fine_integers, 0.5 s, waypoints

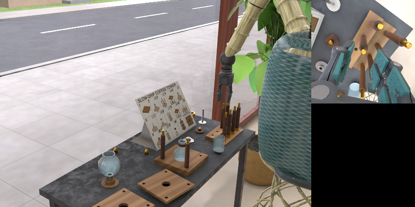R 543 -530 221, -1 1 -100, -98 -19 0, 42. Base. Camera -118 1305 919, 49 -79 -36, -85 -53 1
54312,-53028,22144,-24182,20009,160,4216,0,0,0

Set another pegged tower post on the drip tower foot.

54348,-53295,13794,-24212,20116,79,4216,4,0,0
